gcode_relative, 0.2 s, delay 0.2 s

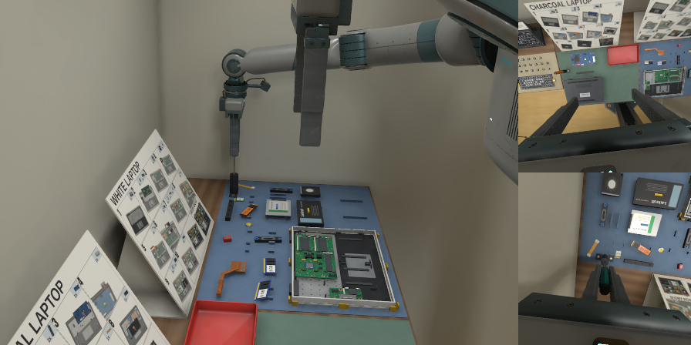R 613 -673 140, 0 0 -100, 4 100 0, 19. L 486 192 513, 0 0 -100, 0 -100 0, 128. Base. Camera 550 908 736, -1 -92 -39, -100 0 3

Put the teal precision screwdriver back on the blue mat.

T1 G91 G1 X0.0 Y0.0 Z0.0 A0.0 B0.0 C0.0 S0.5
